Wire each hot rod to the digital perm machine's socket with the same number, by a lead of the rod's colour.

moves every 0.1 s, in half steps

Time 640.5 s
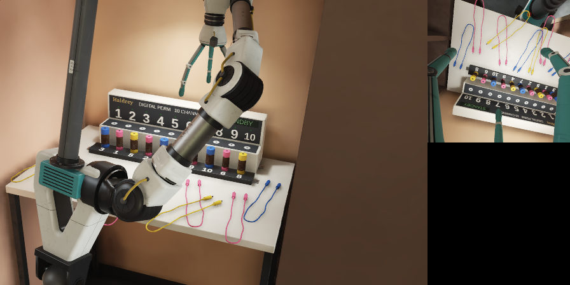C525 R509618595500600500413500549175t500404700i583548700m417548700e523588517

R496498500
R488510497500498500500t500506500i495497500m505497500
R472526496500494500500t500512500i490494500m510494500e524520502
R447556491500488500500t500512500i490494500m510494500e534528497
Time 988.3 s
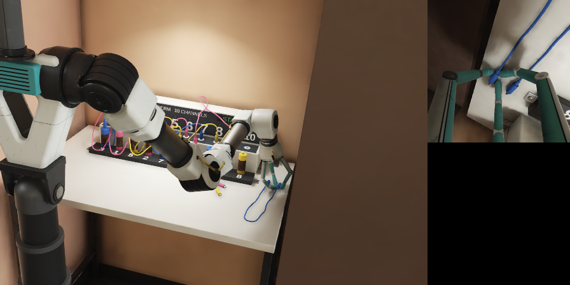C525 R578713617528594518411518541017t500481700i508503695m485508699e505657531

hold
hold
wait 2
Rt500512496i495499500m512494496
Rt500523491i482491494m526486489
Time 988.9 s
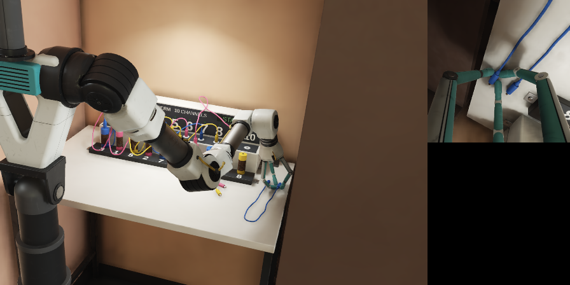C525 R578713616528594518411519541010t500484699i505504695m489505697e505657531

Rt500531487i472485487m536481482
Rm529483485
Rt500527489
hold
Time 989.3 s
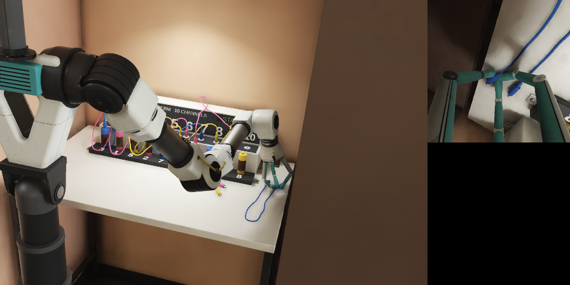C525 R579713616529594517411520541005t500487697i501505694m492504695e506657531

hold
R492520497
R492512497
R492502497
R492482497
R492462497
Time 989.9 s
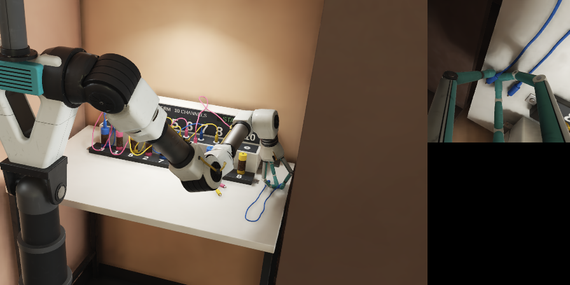C525 R579713616528595516411519541006t500487697i500505694m492504695e506657531

R494452497
R496454498t500519493i487487493m521488491
R496472498t500518494i489488494m519489492
hold
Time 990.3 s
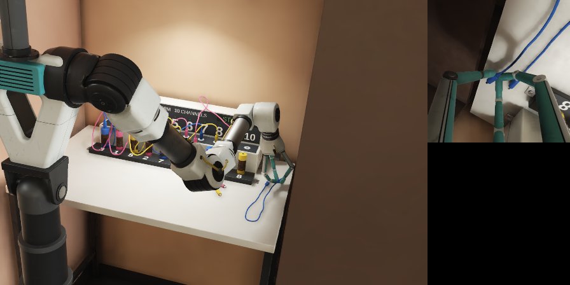C525 R578707616527595516411519541006t500487697i501505695m492505696e507656531

Rt500518494i487488493
hold
hold
R493482487510514501500
R488466473522532502500
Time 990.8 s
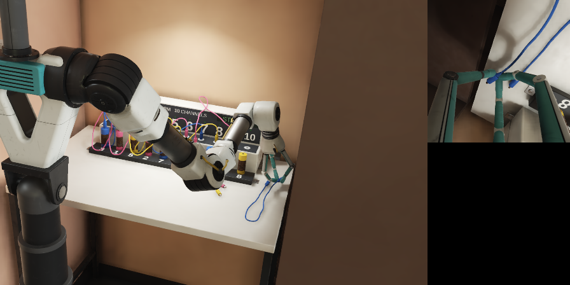C525 R578707616527595516411519541006t500487698i501505695m492505696e506656530

R482438448542558508500e454552456
R476416428559580515500e428566452
R475400414570594524500e405568464
R473398413576598531500t500521492i484485490m522486489e393558487
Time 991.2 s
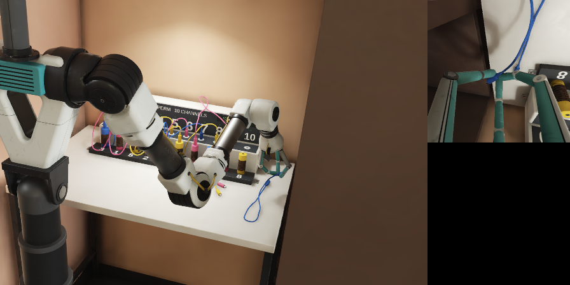C525 R575694607530589533435494576006t500487698i501505695m492505696e496666523

R470408429577598539500t500523491i480484488m526484487
R466420455578594545500t500526489i477482486m529482484
R458434492580590553500
R454448526581586557500
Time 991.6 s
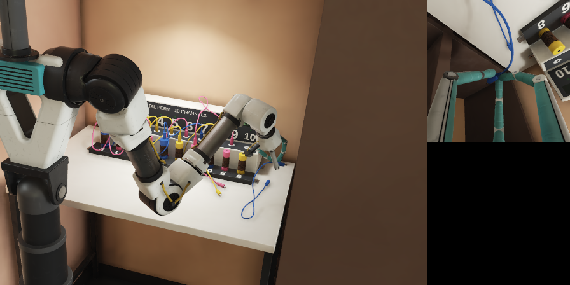C525 R570679600534577555489446583005t500487697i501505695m493505696e475672528

R449464562583580563500e372472613
R444476590582574569500e369454619
R441484607584568575500e378444610
R440488617584562579500e400460564
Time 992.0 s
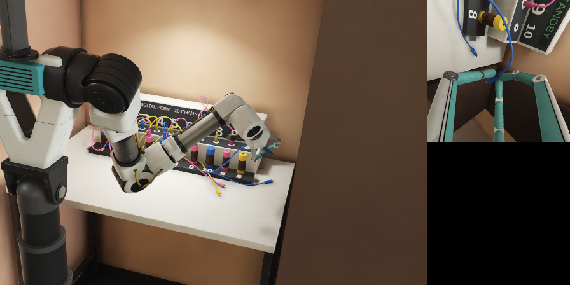C525 R563673611535561571540422548005t500487697i501505695m493505696e453666547

R440492619583556585500e427488514
R442494617581548587500e450510478
R450504610575538583500e473518468
R463514601564528572500e491520467
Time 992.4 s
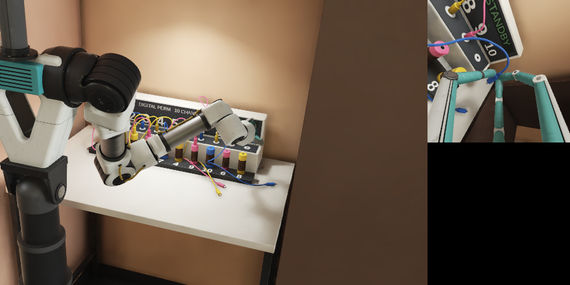C525 R553671635535539585585449489005t500487697i501505695m493505696e442665548

R481528587542518548500e515522465
R494534570522508524500e533524465
R500536550e536518475
R501528532t500518494i486487492m521486490
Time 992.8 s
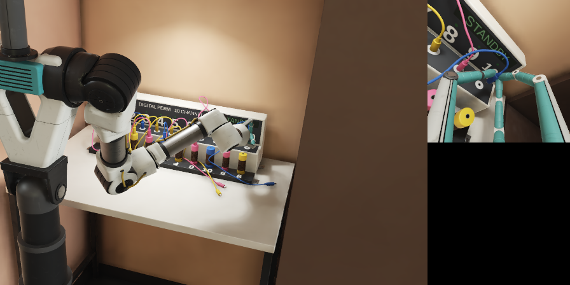C525 R551676649534530589592471474005t500487697i501505695m493505696e445669543

R501516516t500517495i488488493m519487491
R499504506
Rt500518494
hold
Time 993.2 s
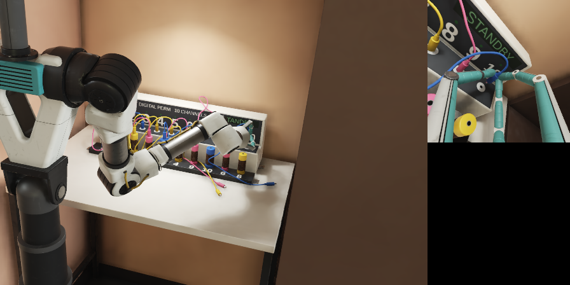C525 R551678651534530589592471474006t500486698i501505695m493505696e446669542

hold
hold
hold
hold
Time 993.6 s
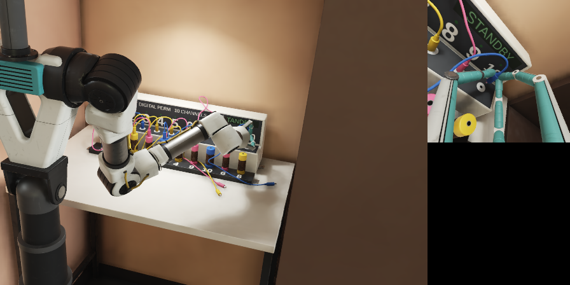C525 R551678651534530589592471474006t500486698i501505695m493505696e446669542

hold
hold
R498504498
R498512498502500502500
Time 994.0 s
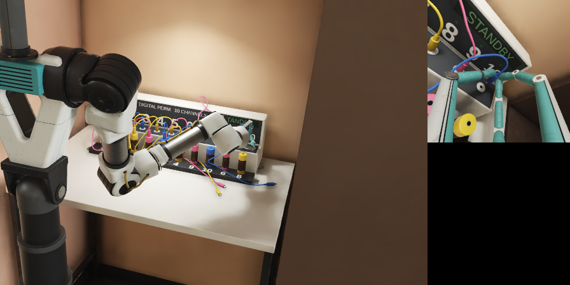C525 R551678651534530589592471474006t500486698i501505695m493505696e446669542

R500522498502500504500
R500526498
R500526498
R498524500
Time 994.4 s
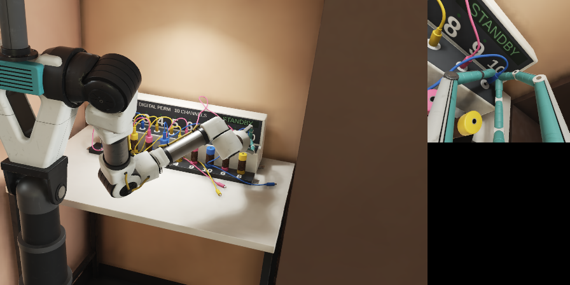C525 R552683651534530589593473474006t500486698i501505695m493505696e447670541

R496518500
R496514498
R496512498t500521492i482486491m521485489
R498510498t500524490i478485487m524483486
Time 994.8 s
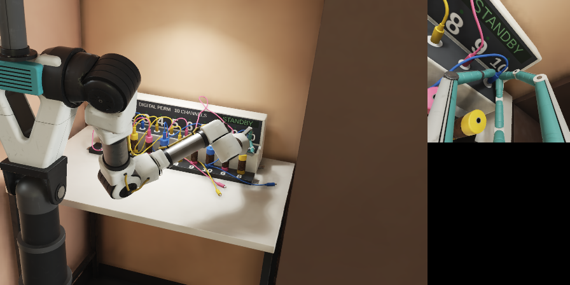C525 R551684651534529590593473474006t500486698i503505695m494505696e447670540

Rt500527489i474483485m526481484
hold
Rt501526489i475482485m526480484
hold
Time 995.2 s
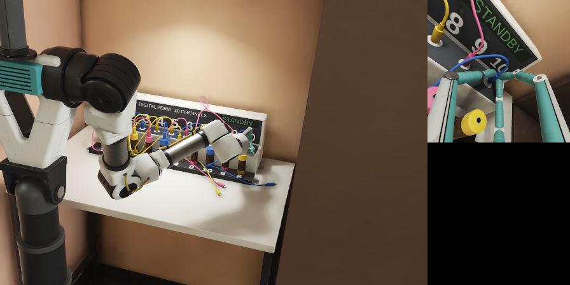C525 R551685651534529590593473474005t500487698i502505695m494505696e448670540

R500512498t501533485i467477478m535475477
R502516496t501535484i465476477m537474475
R504520496t501535483i465476476m537474474
R502524496t501535483
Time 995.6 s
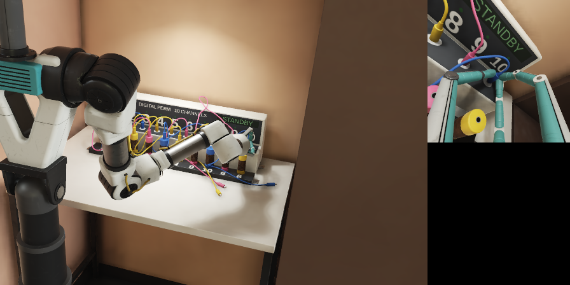C525 R552685651534528590593473474005t500488697i501506695m494505696e448670540

R502528496
R500532498
R498534498t500536483m539475475
hold
